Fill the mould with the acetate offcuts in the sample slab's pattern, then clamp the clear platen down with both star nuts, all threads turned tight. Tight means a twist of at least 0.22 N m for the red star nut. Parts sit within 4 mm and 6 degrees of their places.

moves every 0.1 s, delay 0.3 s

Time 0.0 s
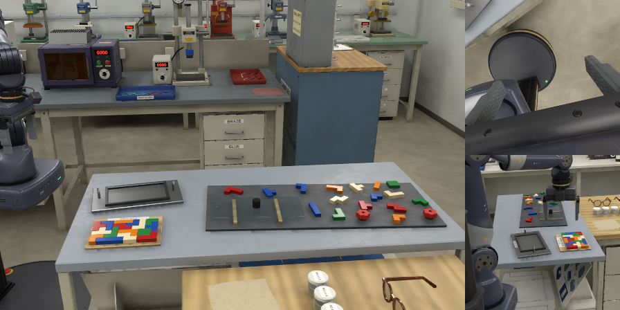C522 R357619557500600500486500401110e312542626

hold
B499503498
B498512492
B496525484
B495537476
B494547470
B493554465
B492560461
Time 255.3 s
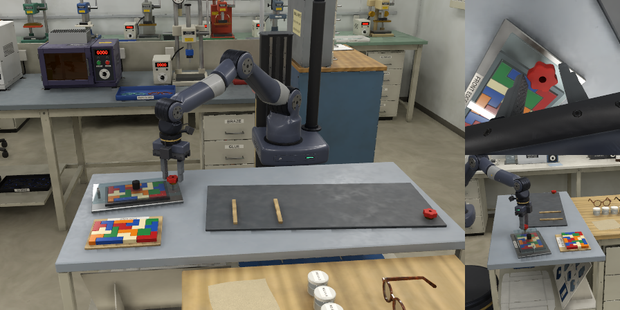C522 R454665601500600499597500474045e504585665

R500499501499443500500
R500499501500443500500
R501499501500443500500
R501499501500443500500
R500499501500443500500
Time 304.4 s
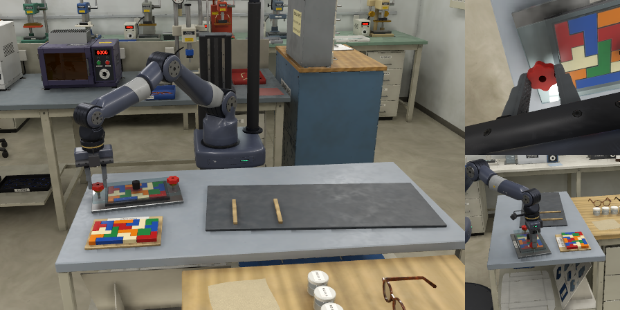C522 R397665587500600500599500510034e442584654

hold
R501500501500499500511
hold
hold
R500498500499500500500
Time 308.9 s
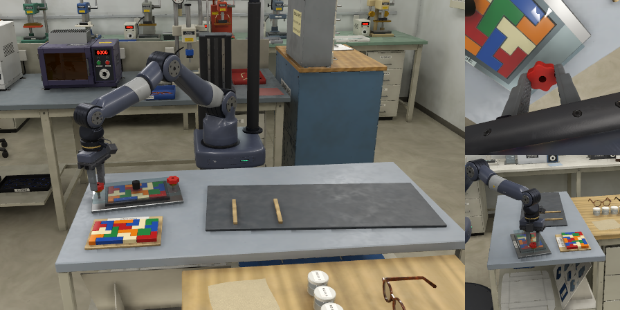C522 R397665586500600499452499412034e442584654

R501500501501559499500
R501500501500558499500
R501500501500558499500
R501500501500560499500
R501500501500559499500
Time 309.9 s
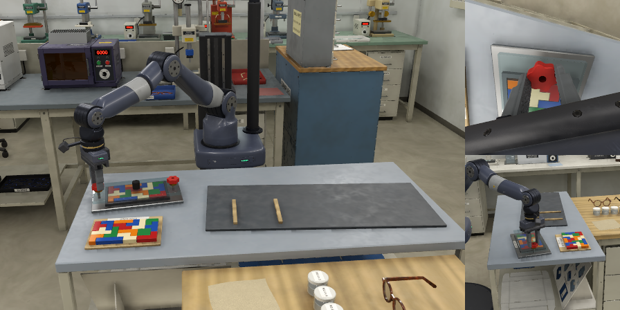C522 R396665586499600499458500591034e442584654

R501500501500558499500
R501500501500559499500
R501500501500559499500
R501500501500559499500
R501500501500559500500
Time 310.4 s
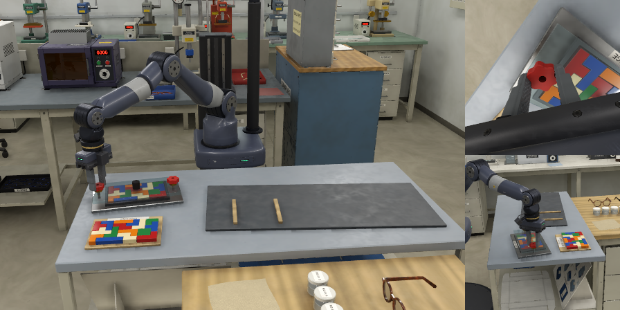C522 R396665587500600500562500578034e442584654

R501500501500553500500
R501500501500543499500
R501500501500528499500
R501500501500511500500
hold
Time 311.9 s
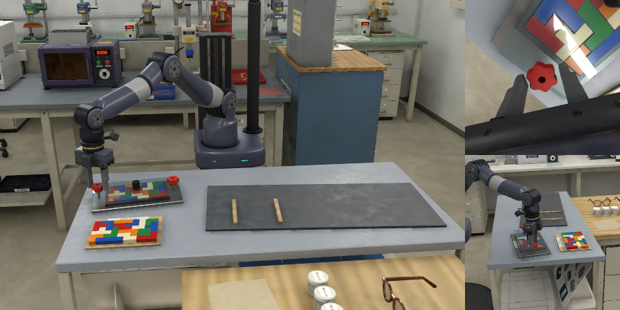C522 R397666586500600500596500473045e442585654

R501499501500444500500
R500499501500444500500
R500499500500443500500
R500499501500443500500
R501499501500443500500
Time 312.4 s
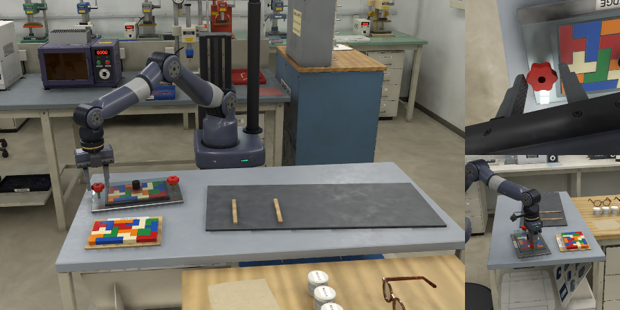C522 R397666587500600500581500559045e442585654

R501499501499443500500
R500499500499444500500
R500499501500443500500
R500500501500443500500
R501499501500443500500
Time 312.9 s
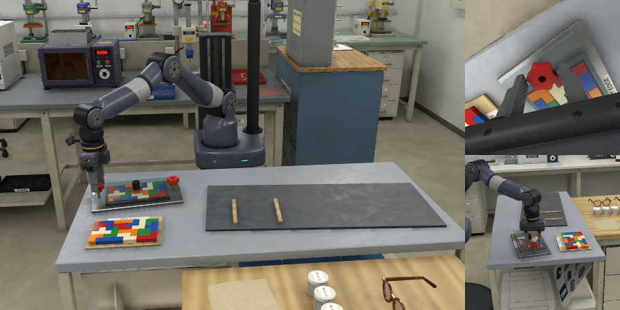C522 R397666587500600500487500599045e442585654

R501499501500443500500
R501499501500443500500
R500499501500444500500
R500499500500443500500
R500499500500443500500
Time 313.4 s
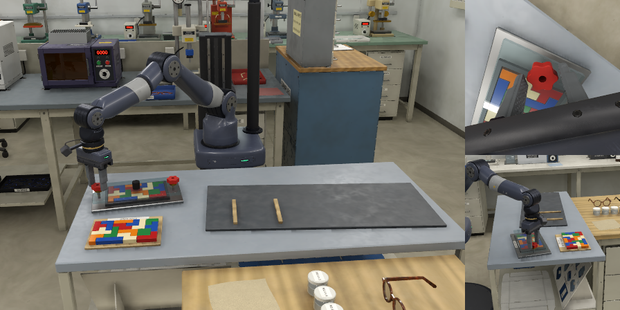C522 R397666587500600500411500545045e442584654

R501499501499444500500
R501499501499443500500
R500499501500443500500
R500500501500444500500
R501499501500445500500
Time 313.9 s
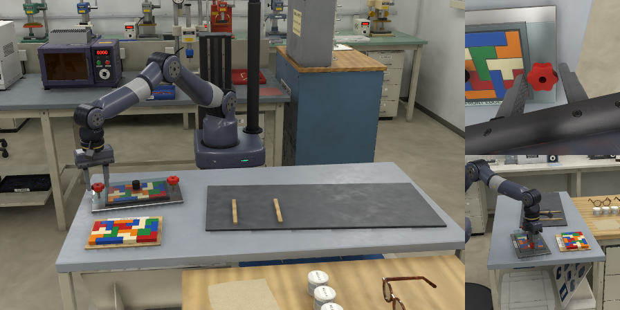C522 R397666586500600499424499435045e442584654

R501499501500453500500
R500499500500465500484
R500499501499481500500
hold
hold
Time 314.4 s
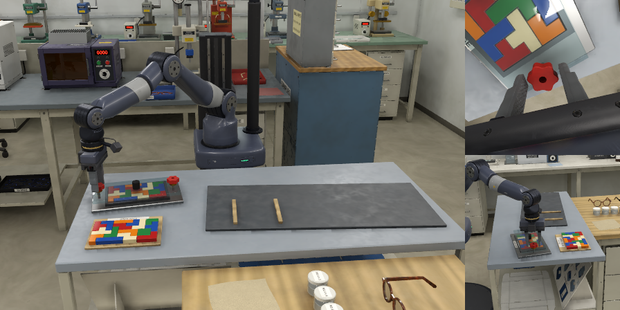C522 R397666586500600500510500400044e442585654

R501499501500503500500
R501499501500516500494
R501499501500531500500
R500499501500544500500
R500499501500552500500
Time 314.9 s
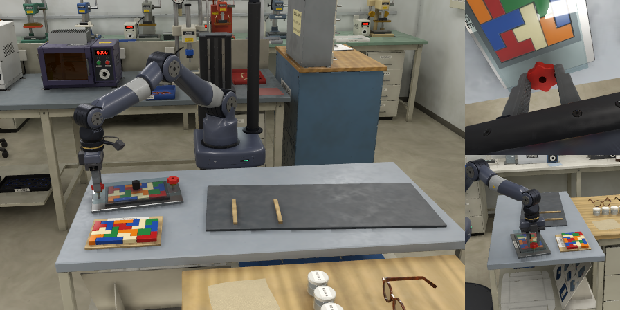C522 R397666587500600500516500401034e442584654

R500499501500556500500
R501499501500557499500
R501499501500557499500
R501499501501557499500
R501500501501557499500
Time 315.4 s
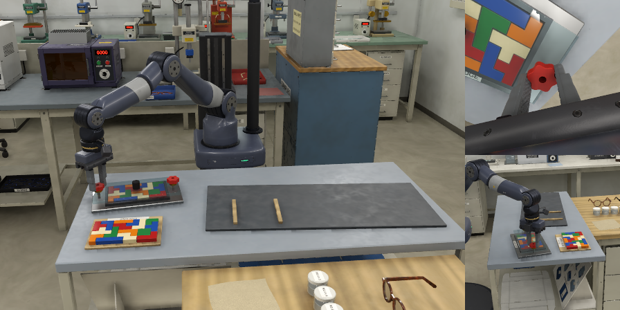C522 R397666586500600499432499427034e442584654

R501500501500558499500
R501500501500558499500
R501500501500557499500
R501500501500557499500
R501500501500557499500
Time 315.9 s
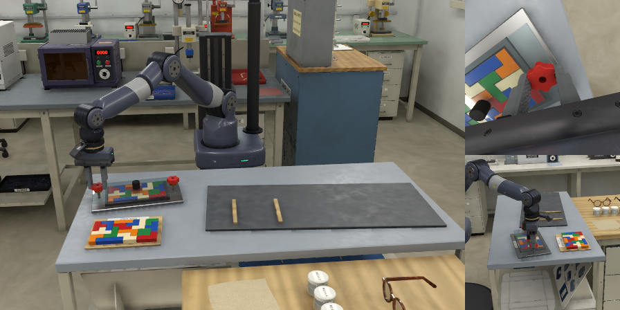C522 R396666586499600499403500525034e442584654

R501500501500558499500
R501500501500557499500
R501500501500556499500
R501500501500557499500
R501500501500557499500
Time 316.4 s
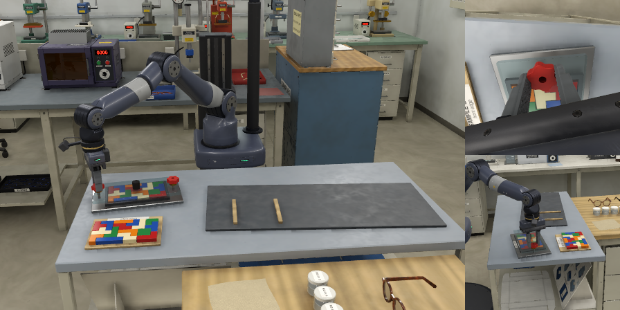C522 R396666586499600500476500597034e442585654

R501500501500558499500
R501500501500557499500
R501500500500557499500
R501500500500557499500
R501500500500555499500
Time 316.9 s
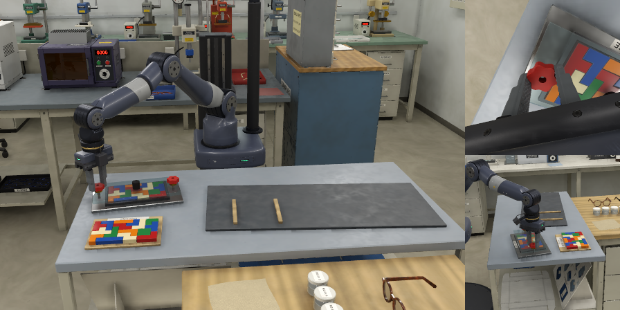C522 R396666587500600500566500575034e442585654

R501500500500546500500
R501500500500536500500
R501500500500519500500
R501500500500506500500
hold
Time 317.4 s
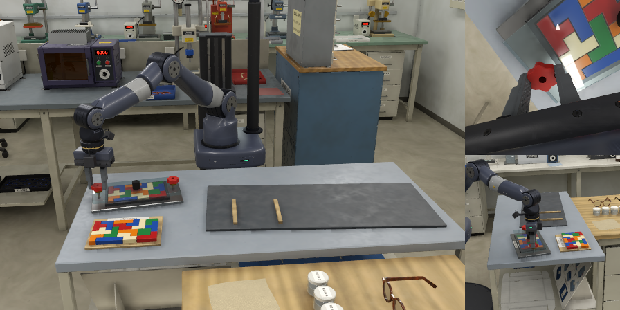C522 R397666587500600500598500478034e442585654

hold
R501500500500499500511
hold
hold
R500498501
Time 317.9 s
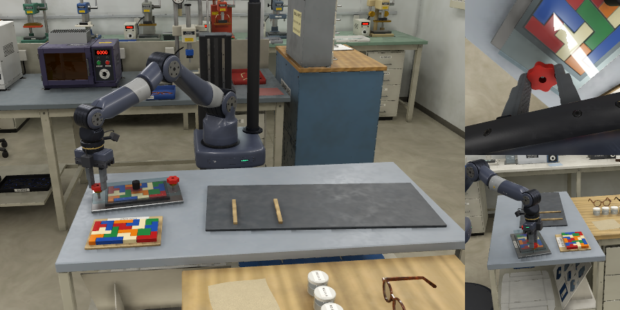C522 R397666587500600500594500467034e442585654

R500498501499496500500
R500499501499484500500
R500499501500470500500
R500499501500457500500
R500499501500447500500
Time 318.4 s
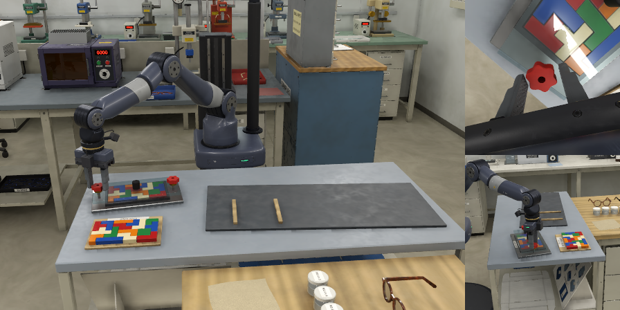C522 R397666586500600499596500473045e442584654

R501499501500444500500
R501499501500443500500
R500499501500444500500
R500499501500443500500
R500499501500443499500
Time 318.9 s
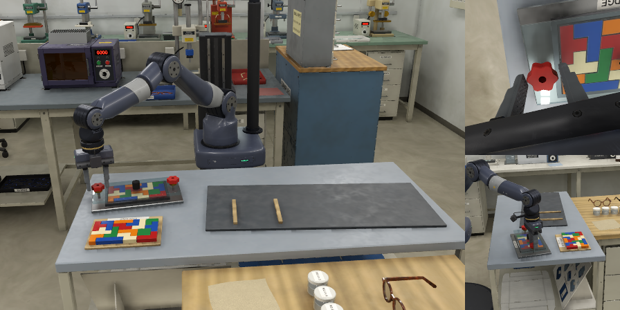C522 R397666586500600500581500558045e442585654

R501499501500443499500
R501499501499443500500
R501499500499443500500
R500499500500443500500
R500500501500443500500
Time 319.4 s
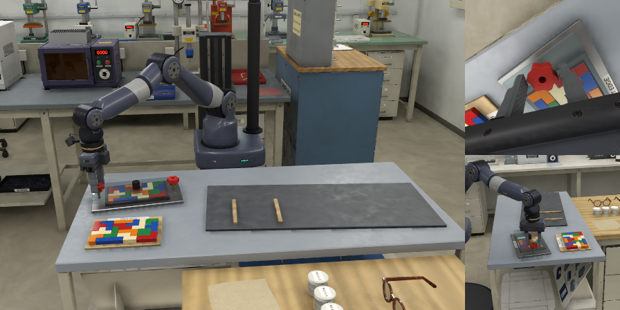C522 R397666587500600501488499599045e442585654

R500499501499443500500
R500499501499443500500
R501499501500443500500
R501499501500443500500
R500499501500443500500
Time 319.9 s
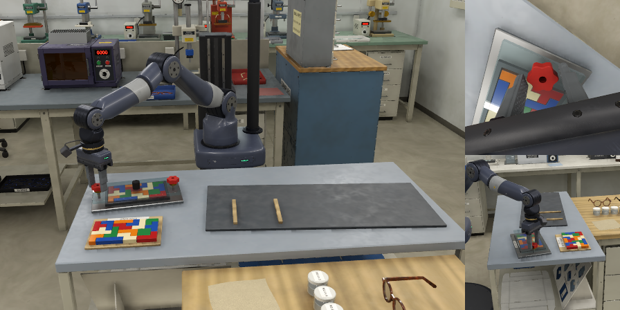C522 R397666586500600500411500547045e442585654

R500499501500443500500
R501499501499443500500
R501499500499443500500
R500499501500444500500
R500500501500446500500
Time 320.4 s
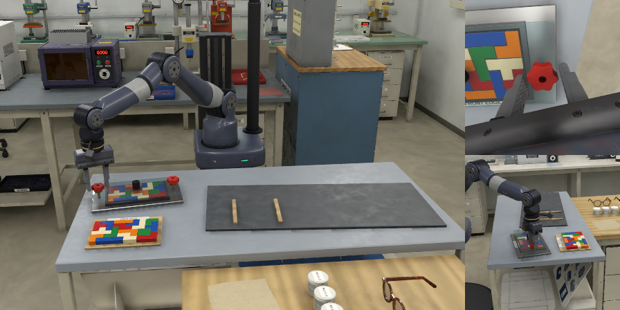C522 R397666587500600500424500436045e442584654

R500499501499454500500
R501499501499465500484
R501499501500481500500
hold
R500499501500499500500
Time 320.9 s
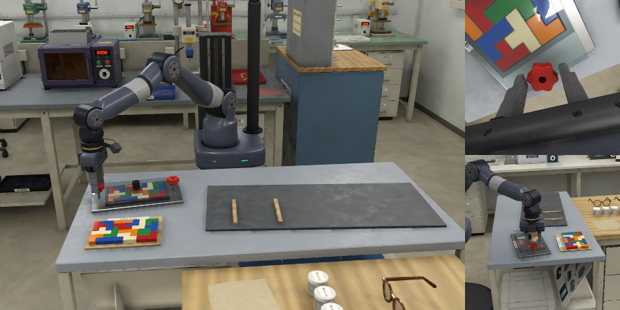C522 R397666586500600499509499400045e442584654

R500499501500503500500
R500500501500516500494
R500500501500530500500
R500500501500544500500
R500500501501553500500
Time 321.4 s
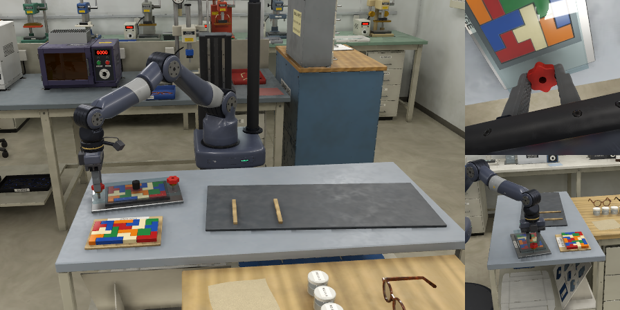C522 R397666587500600499515499401034e442585654

R500500501501556500500
R500500501501557500500
R500500501501557500500
R500500501501557499500
R501500501501557499500
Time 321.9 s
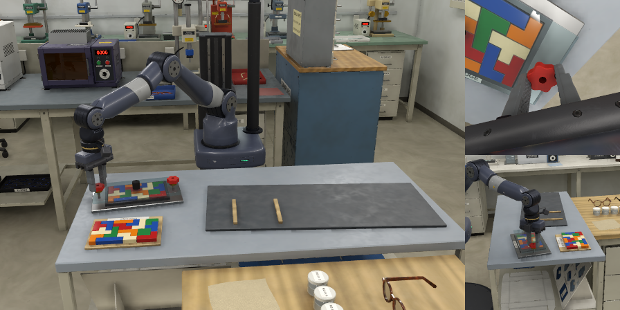C522 R397666586500600499432499427034e442584654

R501500501501557499500
R501500501501557499500
R501500501500557499500
R501500501500557499500
R501500501500558499500
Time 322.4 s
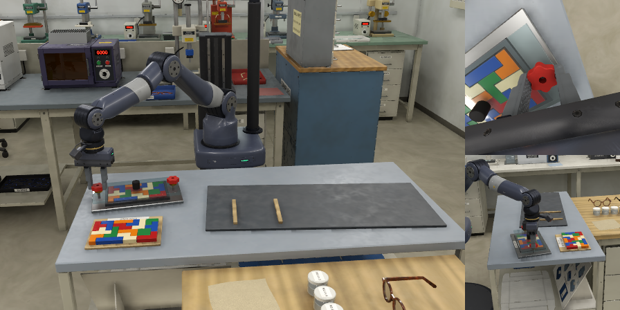C522 R396666586500600499403500525034e442585654

R501500501500557499500
R501500501500556499500
R501500501500557499500
R501500501500557499500
R502500501500557499500
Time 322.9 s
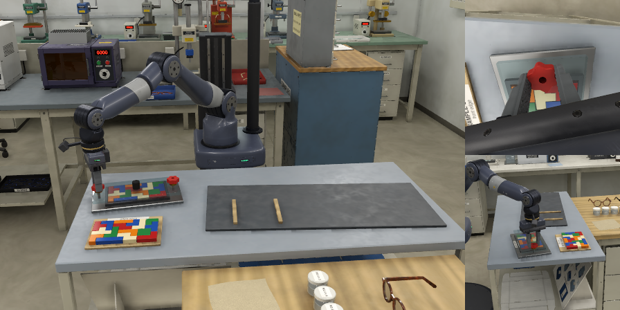C522 R396666586499600500475500597034e442585654

R501500500500557499500
R501500500500557499500
R501500500500557499500
R501500500500557499500
R501500500500554499500
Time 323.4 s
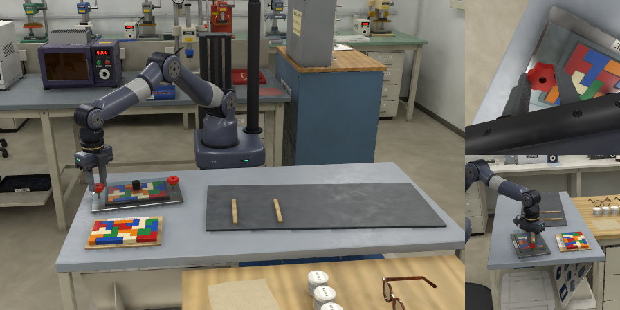C522 R396666587500600500573500568034e442585654

R501500500500546499500
R501500500500535499500
R501500500500519499500
hold
hold
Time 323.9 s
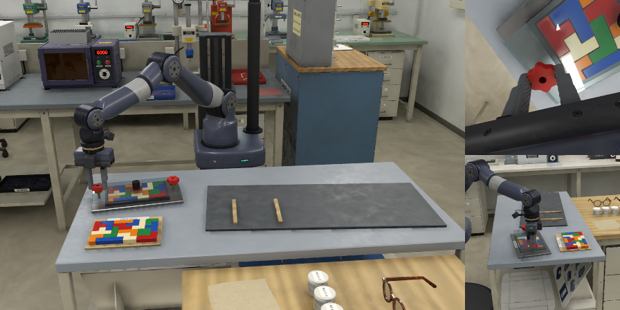C522 R397666587500600500598500479034e442585654

R501500500499500500511
hold
R500500500500500499500
hold
R500499501
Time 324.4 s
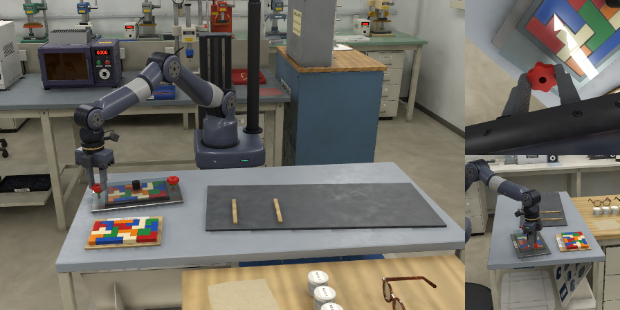C522 R397667587500600499595500468042e442584654

R501498501500491500500
R500498501500477500500
R500499501499462500500
R500499501499451500500
R501499501499445500500
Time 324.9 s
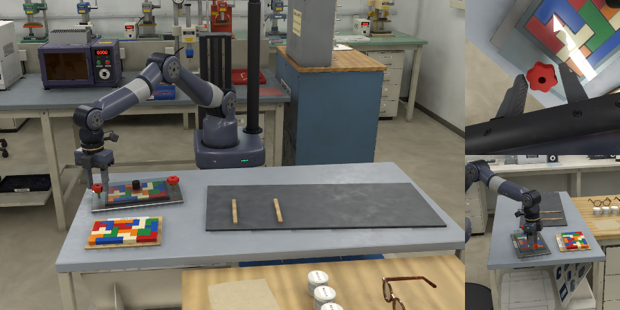C522 R397666586501600500598499478045e442585654

R501499501500443500500
R500499501500443500500
R500499501500442500500
R500499501499443500500
R501499500499443500500
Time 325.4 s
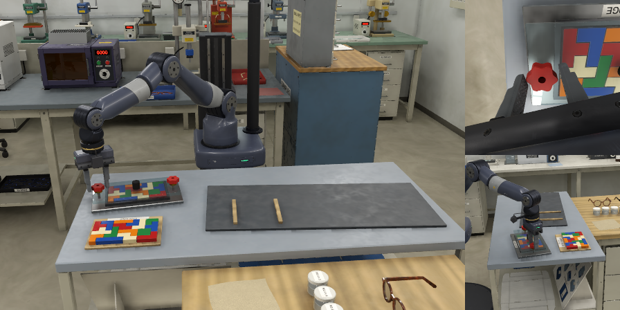C522 R397666587501600500574499567045e442585654

R501499501500443500500
R501499501500443500500
R500499501500443500500
R500499501499444500500
R500500500499444500500
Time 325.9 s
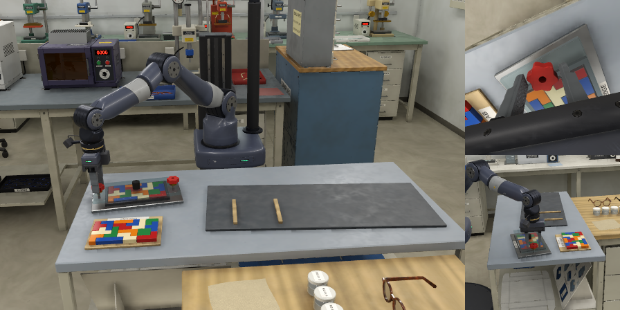C522 R397666587500600500476500597045e442585654

R500499501500443500500
R501499501500443500500
R501499501500443500500
R501499501500443500500
R500500500500443500500
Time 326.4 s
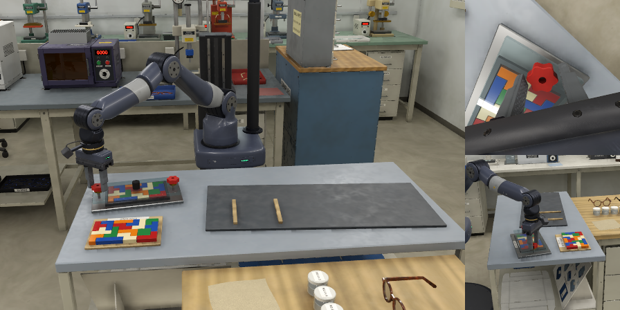C522 R396666587500600500403500526045e442585654

R500499500499443500500
R501499501499443500500
R501499501500443500500
R500499501500443500500
R500499501499449500500
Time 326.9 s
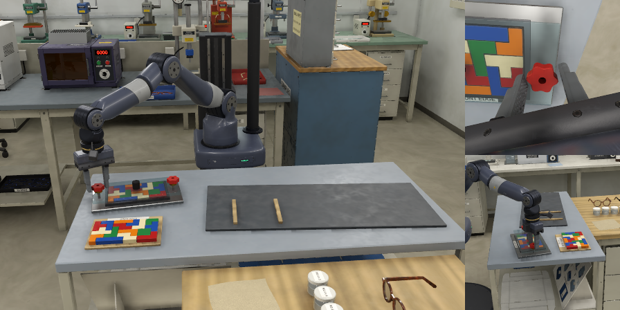C522 R397666586500600499431500427045e442585654

R500499501499458500482
R501499501500474500500
R501499501500489500500
hold
hold
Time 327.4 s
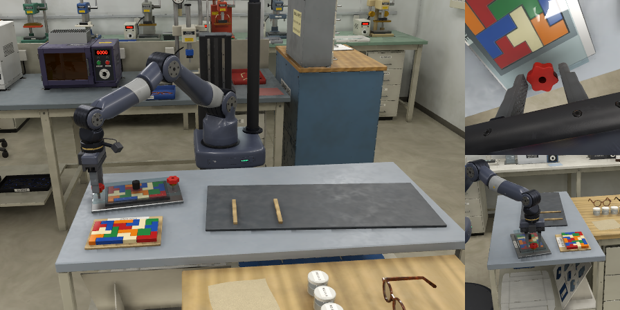C522 R397666586500600499515499401037e442585654

R500499501500508500492
R500500501500520500500
R500500501500533500500
R501500501500544500500
R501500501500549500500
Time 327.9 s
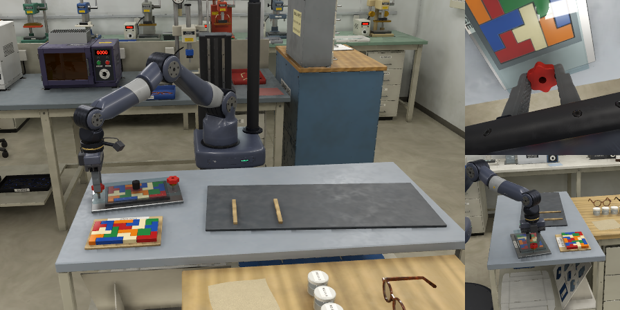C522 R397666586500600500512500401034e442585654

R501500501500550500500
R501500501501550500500
R501500501501550500500
R501500501501550499500
R501500501501550499500
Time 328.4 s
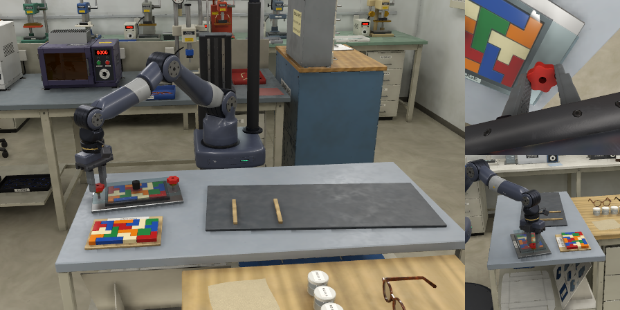C522 R397666586500600499433499425034e442585654

R501500501501551499500
R501500501501550499500
R501500501500544499500
R501500501500537499500
R501500501500524499500
